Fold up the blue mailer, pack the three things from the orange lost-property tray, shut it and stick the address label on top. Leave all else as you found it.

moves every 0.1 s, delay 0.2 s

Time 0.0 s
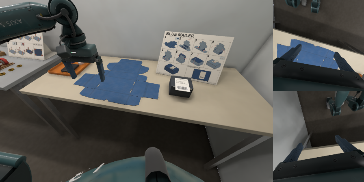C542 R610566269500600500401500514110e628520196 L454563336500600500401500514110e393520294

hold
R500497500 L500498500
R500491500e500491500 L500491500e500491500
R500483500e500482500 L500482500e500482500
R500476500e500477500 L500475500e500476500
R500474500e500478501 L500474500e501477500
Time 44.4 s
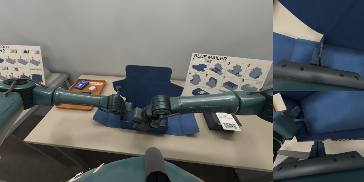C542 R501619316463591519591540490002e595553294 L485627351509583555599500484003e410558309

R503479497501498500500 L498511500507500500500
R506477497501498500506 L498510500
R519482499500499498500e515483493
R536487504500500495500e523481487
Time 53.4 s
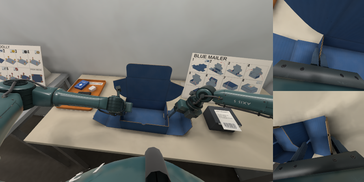C542 R556626332463593507592538487079e621550271 L485626351510580559599499483002e409558308

R485475499510498522516
R480475498512498517500
R476477498512499511500
R472481498511499508500
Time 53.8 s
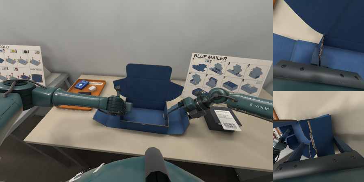C542 R552617331438577515577564495105e627553262 L485626351510580559599499483002e409558308

R472485498510499507497
R473492499507499507500
R475497500504498506500
R484500500
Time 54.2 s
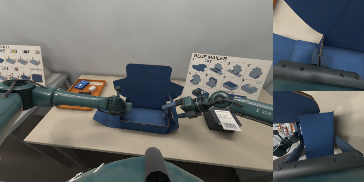C542 R541610330430566526570571507102e627554261 L485626351511580559599499483002e410558308

R494501501500500502500
R499501501
R500501501
R500501501500500500479
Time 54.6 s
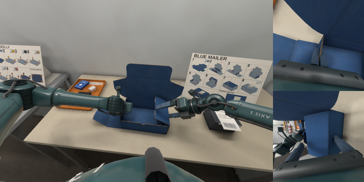C542 R536610330426562526566574509102e626556262 L485626351510580559599499483002e410558308

R501502501
R502503501500500500468
R501504501500500499500
R501505501
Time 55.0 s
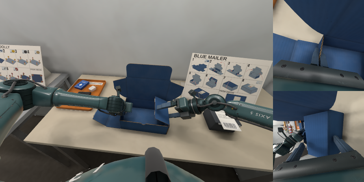C542 R537610330427563527567574509089e626556262 L485626351510580559599499483002e409558308

R500506501500500498500 L498511501
R500508501499501495488
R498509503497503486500
R495510504495505477500
